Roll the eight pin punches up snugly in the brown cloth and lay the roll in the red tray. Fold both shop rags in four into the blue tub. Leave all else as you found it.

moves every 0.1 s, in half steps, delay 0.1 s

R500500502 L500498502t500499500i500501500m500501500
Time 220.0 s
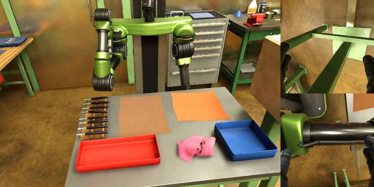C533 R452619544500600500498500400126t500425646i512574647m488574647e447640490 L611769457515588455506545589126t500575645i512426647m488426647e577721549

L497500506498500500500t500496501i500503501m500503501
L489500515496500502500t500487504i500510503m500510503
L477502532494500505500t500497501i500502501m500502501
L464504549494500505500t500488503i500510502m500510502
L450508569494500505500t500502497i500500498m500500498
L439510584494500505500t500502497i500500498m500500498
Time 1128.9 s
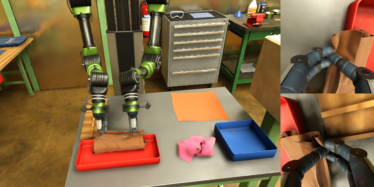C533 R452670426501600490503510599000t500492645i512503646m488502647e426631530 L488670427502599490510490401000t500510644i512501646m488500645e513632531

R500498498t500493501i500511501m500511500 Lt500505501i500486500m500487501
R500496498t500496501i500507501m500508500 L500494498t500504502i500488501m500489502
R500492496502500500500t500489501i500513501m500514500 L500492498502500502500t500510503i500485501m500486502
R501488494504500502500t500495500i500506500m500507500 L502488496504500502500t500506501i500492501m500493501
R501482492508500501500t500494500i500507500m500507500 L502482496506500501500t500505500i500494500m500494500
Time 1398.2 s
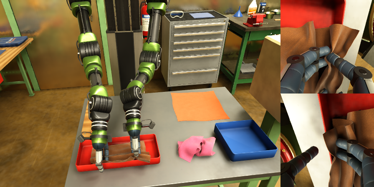C533 R459672380500597474499526597031t500476645i512523647m488524646e436598492 L492669391504594467507467406000t500507645i512496646m488496646e510620510

R497496510t500507498i500494499m500494499
R497498512t500500501i500499501m500498501
R497498512t500503500i500498500m500498500
R497498512t500510497i500492498m500493498
Rt500502500i500498500m500498500
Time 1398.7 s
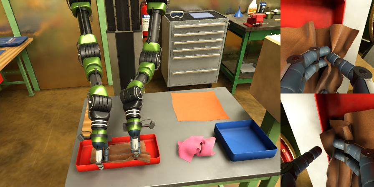C533 R458672382500597474499526597020t500481645i512519646m488519646e435601494 L492669391503594467507467406000t500507645i512496646m488496646e510620510

Rt500508497i500493498m500492498
R499498506t500495502i500503501m500502501
Rt500495502
Rt500493503
Rt500497501
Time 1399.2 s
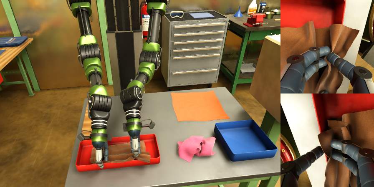C533 R458672382500597474499526597014t500484644i512515646m488515646e435602495 L492669391504594467507467406000t500507645i512496646m488496646e510620510

hold
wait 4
R499496506t500505500i500496501m500496501
hold
R499498508t500505500i500495500m500495500
Rt500505500i500494500m500494500
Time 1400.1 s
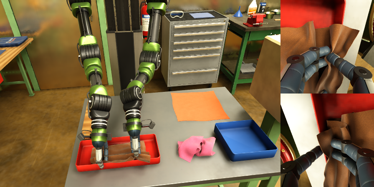C533 R458672383500597474499526597012t500485646i512514647m488514647e435603495 L492669391504594467507467406000t500507645i512496646m488496646e510620510

Rt500501500i500494500m500494500
Ri500494500m500495500
Rt500500499i500494499m500494499
Ri500494500m500494500
R498496504i500494500m500495500
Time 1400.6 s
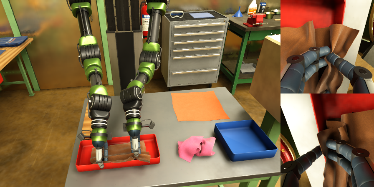C533 R458672383500597474499526597004t500485646i512506647m488506647e435603496 L492669391504594467507467406000t500507645i512496646m488496646e510620510

R498494502m500494500
R498492502t500504499i500498498m500497498
R500488502t500505499i500498498m500497498
R500484502
R500482502
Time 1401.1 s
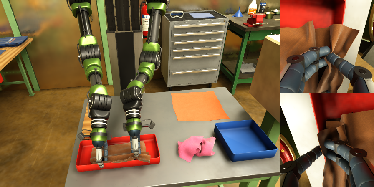C533 R458672383500597475499525597002t500485646i512504647m488505647e435603496 L492669391504594467507467406000t500507645i512496646m488496646e510620510

R500480504
R498480504
R498482504
R498484502
R498486502
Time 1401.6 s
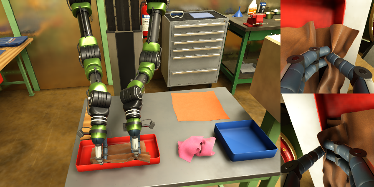C533 R458668383500597474499526597000t500489645i512502646m488503646e434604497 L492669391503594467507467406000t500507645i512496646m488496646e510620510

R498486502
R500488504
R500490504
hold
hold
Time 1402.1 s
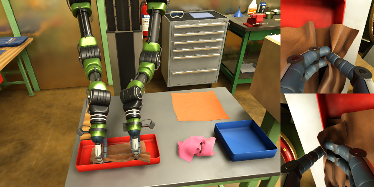C533 R458666383500597474499526597000t500489645i512502646m488503646e434605497 L492669391504594467507467406000t500507645i512496646m488496646e510620510

hold
hold
hold
hold
R500498500
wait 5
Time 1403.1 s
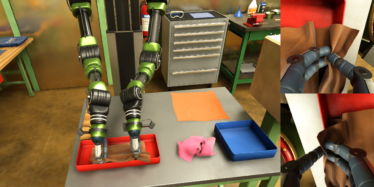C533 R458666382500597474499526597000t500489645i512502646m488503646e434604497 L492669391504594467507467406000t500507645i512496646m488496646e510620510

hold
hold
hold
Rt500502499i500497499m500498499
Rt500509496i500492497m500492497
Rt500517491i500487493m500487493
Rt500520489i500484491m500484491
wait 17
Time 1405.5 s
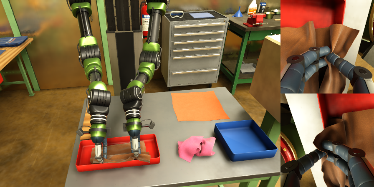C533 R458666382500597474499526597000t500491644i512500645m488500645e434604497 L492669391503594467507467406000t500507645i512496646m488496646e510620510

hold
hold
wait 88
L499496508
L499496512t500484491i500513493m500513493
Lt500496497i500501497m500502497
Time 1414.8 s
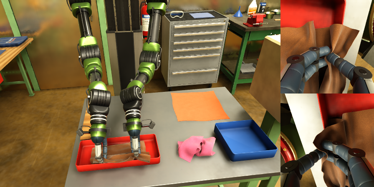C533 R458666382500597474499526597000t500491644i512500645m488500645e434604497 L492669391503594467507467406000t500507645i512496646m488496646e510620510

L499496508t500503501i500495500m500496500
L499492506t500511501i500487500m500487500
L500490504t500509502i500491501m500491501
L500486504t500509501i500490501m500490501
L500486502t500504500i500496500m500496500
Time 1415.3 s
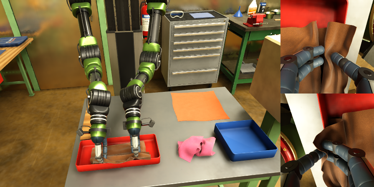C533 R458666382500597474499526597000t500491644i512500645m488500645e434604497 L492668392503594467507467406013t500516645i512486646m488486646e510621511

L500482502t500504500i500496500m500496500
L500480502t500503500i500497500m500497500
L500478502
L500480500t500502500i500498500m500498500
L500484498504498500500m500498500
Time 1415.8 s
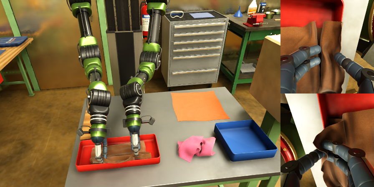C533 R458666382500597474499526597000t500491644i512500645m488500645e434604497 L492665392504594467507467406024t500521646i512480647m488480647e510621511

L502486496506498501500t500502500i500498500m500498500
L505490490508498501500i500498500m500498500
L509490485508498501500t500503500i500497500m500498500
L510492481508496501500t500502500i500498500m500498500
L512490479508496501500t500502500i500498500m500497500
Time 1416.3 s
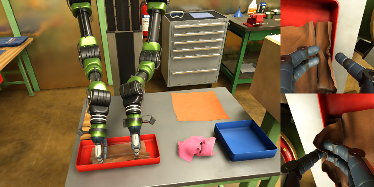C533 R458666382500597474499526597000t500491644i512500645m488500645e434604497 L492663390503596472508471405029t500524646i512477647m488478647e510619508

L512494479508496501500m500498500
L512492477508498501500t500502500i500498500m500498500
L510494479508498501500i500498500
L508494481508496501500t500503500i500497500m500498500
L507494485508496501500t500502500i500498500
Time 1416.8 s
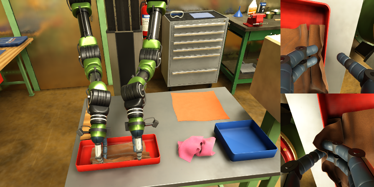C533 R458666382500597474499526597000t500491644i512500645m488500645e434604497 L495662386503597477511477403035t500526646i512475647m488475647e510613501

L505496492508496501500
L504496496506498501500
hold
hold
hold
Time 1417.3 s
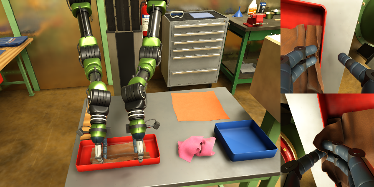C533 R458666382500597474499526597000t500491644i512500645m488500645e434604497 L496662384502598482513482403038t500528646i512473647m488473647e510608496

hold
L500502504t500499500i500501500m500501500
L499506508t500497500i500503500m500503500
L499514512t500493498i500505499m500505499
L497520514t500497500i500503500m500503500
R498496504 L497522514t500496499i500503499m500504499
L497522512498500500500t500492497i500507498m500507498
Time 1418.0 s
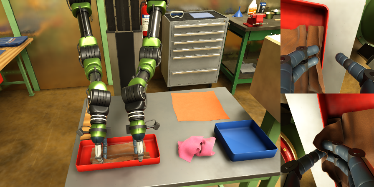C533 R458666382500597474499526597000t500491644i512500645m488500645e434604497 L496664385503598482513482403029t500523645i512477646m488477646e510609497

L497522510t500498500i500501500m500501500
L499522508t500503501i500498501m500498501
L499520506t500504502i500498501
L501520506
L500518504
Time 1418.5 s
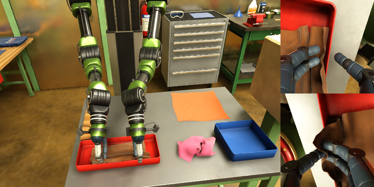C533 R458666383500597474499526597000t500491644i512500645m488500645e434605497 L495669386502598481513481403026t500522645i512478646m488479646e510611499

L500516504m500501500
L500512504
L500508504
L500504502
hold
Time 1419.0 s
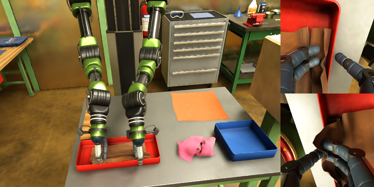C533 R458666383500597474499526597000t500491644i512500645m488500645e434605497 L495672386502598481513481403027t500523645i512478646m488479646e510611499

hold
Li500499500
Lt500495499i500503500m500503500
L500500502t500498500m500502500
Lt500494498i500505499m500505499
L500500500t500499500i500502500m500501500
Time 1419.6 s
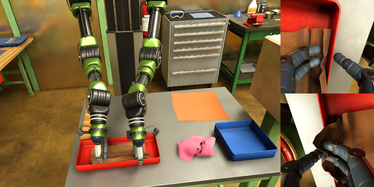C533 R458666383500597474499526597000t500491644i512500645m488500645e434605497 L495673386502598481513481403022t500520645i512480646m488481646e510611499

L500500500t500496499i500502499m500503499
L500498498t500502501i500498501m500499501
Lt500497499i500503499m500504499
Lt500502501i500500501m500499501
L500498502
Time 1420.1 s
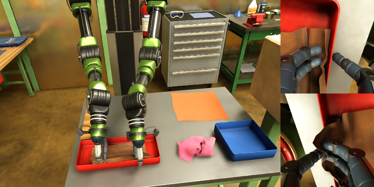C533 R458666382500597474499526597000t500491644i512500645m488500645e434605497 L495673386502598481513481403018t500518645i512482646m488483646e510610498

Li500498501m500499501
Lt500500501i500501500
L500498502i500501500
Lt500499500
hold
hold
hold
hold
L500496504
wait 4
L498498504t500495500i500505500m500506500
hold
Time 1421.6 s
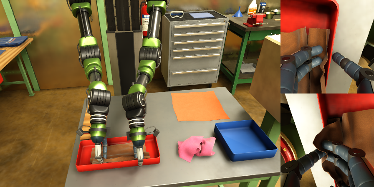C533 R458666383500597474499526597000t500491644i512500645m488500645e434605497 L495673386502598481513481403017t500518646i512483647m488483647e510610498

L499498506t500495500i500505500m500506500
Lt500495500i500505500m500506500
Lt500499500i500505500m500506500
Li500505500m500506500
Lt500500499i500505500m500507499
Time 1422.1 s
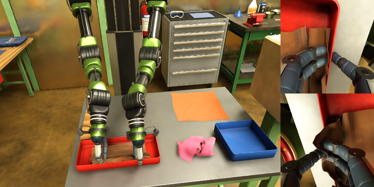C533 R458666382500597474499526597000t500491644i512500645m488500645e434605497 L495673386502598481513481403004t500513646i512491647m488493647e510610498

Li500505500m500507499
Li500505500
L500496502m500503499
L500494500t500496499i500502499m500505498
L500490500
L500486500
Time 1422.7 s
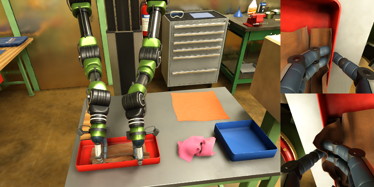C533 R458666383500597474499526597000t500491644i512500645m488500645e434605497 L495673386502598481513481403002t500514646i512496647m488495648e510610498

L500482502t500496499
L500480502
L500480502
L500480502
L500478502
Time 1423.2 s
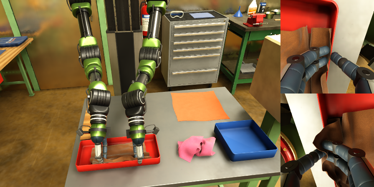C533 R458666383500597474499526597000t500491644i512500645m488500645e434605497 L495670386502598481513481403002t500514646i512495647m488495648e510610498

L500480504
L500484502t500498499i500502499
L500486502
L500488502m500502499
L500490504
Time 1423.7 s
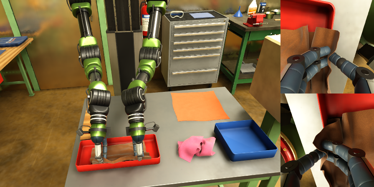C533 R458666382500597474499526597000t500491644i512500645m488500645e434605497 L495667386502598481513481403000t500511645i512497646m488498647e510611499

L500492504
L500494504
hold
hold
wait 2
Lt500494497i500505498m500506497
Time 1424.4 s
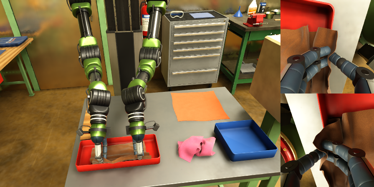C533 R458666382500597474499526597000t500491644i512500645m488500645e434605497 L495666386502598481513481403000t500511645i512497646m488499647e510611499

Lt500486494i500511495m500511494
Lt500486493m500512494
Lt500485493i500511494m500512494
Li500512494m500512494
Lt500485493m500513494
Lt500484492i500513494m500513493
Lt500483491i500513493m500514492
Lt500482491i500514493
Lt500482490i500514492m500515491
Lt500481490i500515492
Lt500480489m500516491
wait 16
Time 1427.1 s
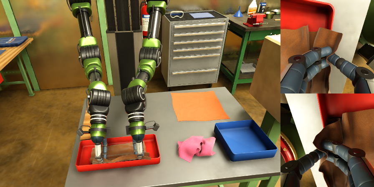C533 R458666383500597474499526597000t500491644i512500645m488500645e434605497 L495666386502598481513481403000t500509644i512499645m488501646e510611499

hold
hold
hold
hold
hold
hold
hold
hold
hold
hold
hold
hold
hold
hold
hold
hold
hold
hold
hold
hold
hold
hold
hold
hold
hold
hold
hold
hold
hold
Lt500481490
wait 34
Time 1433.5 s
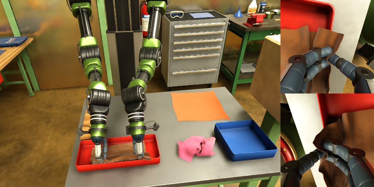C533 R458666383500597474499526597000t500491644i512500645m488500645e434605497 L495666386502598481513481403000t500509644i512499645m488501646e510611499

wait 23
R500490500 L500490502
R500482498502500500500 L500482500
R500468496 L502468496
R499458494 L501460494502500500500
R499450494502500500500 L501452494
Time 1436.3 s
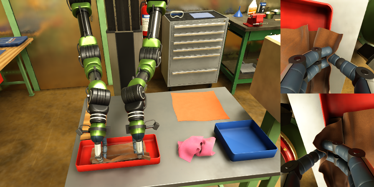C533 R458664382500597475499525597000t500491644i512500645m488500645e434604496 L495664385502598481513481403000t500508644i512500645m488501646e510610498

R497448494 L502448496
R498446500504500500500 L500446502
R497448508 L499448508
R496448518 L498450518502500500500
R494452529502500500500 L496452528
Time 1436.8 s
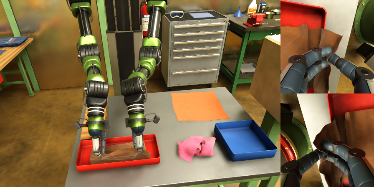C533 R458655381500597477499523597000t500491644i512500645m488500645e434602495 L495655385502598482513482403000t500508644i512500645m488501646e510609497

R495458535504500502500 L495458535
R493466539 L493466539
R494478543 L494480543502500500500
R492490545504500500500 L492488545
R492498549 L492498549
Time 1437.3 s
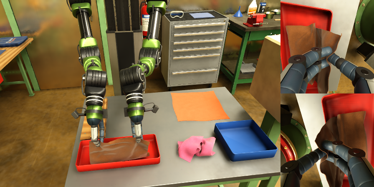C533 R457647387499598478499522598000t500491644i512500645m488500645e433607499 L495647391502598483513482402000t500508644i512500645m488501646e510613501

R491500553 L491500553502500500500
R491502555502500502500 L493502557
R491504557504500502500 L493502557
R491508557 L493508557502500500500
R493514557 L493516557
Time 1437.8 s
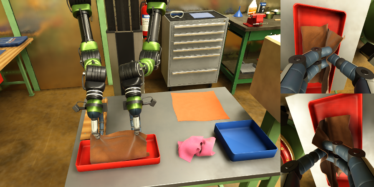C533 R455647397499598480499520598000t500491644i512499645m488500645e432615507 L493647401502599483513483402000t500508644i512500645m488501646e510619508

R493524557504500500500 L493524555
R493532555 L493530555502500500500
R492536551 L494534551
R494536547504500502500 L494536547
R495536539 L496536541
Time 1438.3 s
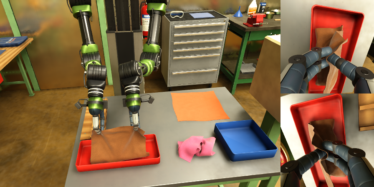C533 R454652408499598482499518598000t500491644i512499645m488500645e430622515 L492652411503599485513484402000t500508644i512500645m488501646e511625517

R497534534 L495536535502500500500
R497536530504500500500 L497536532
R496536528 L496536528
R496534526 L496534526
R496530524502500500500 L498530522502500502500
